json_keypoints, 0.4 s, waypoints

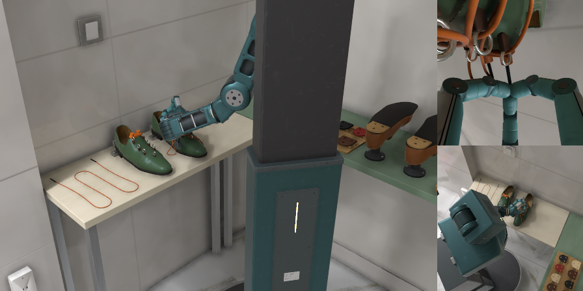R 455 272 147, 99 13 4, -13 78 61, 0, tips 0 -8 137, 7 4 137, -7 4 136. Base. Camera -1230 386 934, 86 -14 -49, -17 -99 -1
{"arm": {"points": [336.0, 256.3, 141.7, 456.2, 263.9, 140.8, 453.7, 279.5, 153.0], "thumb": [0.0, -7.7, 137.1], "index": [7.1, 4.1, 136.9], "middle": [-6.8, 4.0, 135.8]}, "base": [0.0, 0.0, 0.000]}

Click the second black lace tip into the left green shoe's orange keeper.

{"arm": {"points": [336.0, 256.5, 132.4, 456.2, 264.0, 131.3, 453.6, 279.7, 143.6], "thumb": [0.0, -3.4, 133.8], "index": [1.4, 1.0, 133.0], "middle": [-2.3, 1.5, 132.3]}, "base": [0.1, 0.0, 0.000]}
